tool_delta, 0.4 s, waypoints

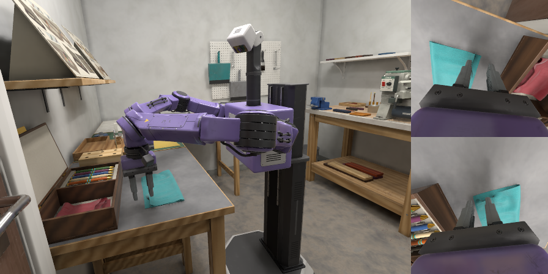R -261 329 826, 1 100 0, 96 -1 27, 28. L -207 330 614, 0 100 0, -92 0 -40, 36. Base. Camera 376, -1 26 97, 100 5 0

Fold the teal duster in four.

R521550440500500500500 L504464481500500401504 B500500500
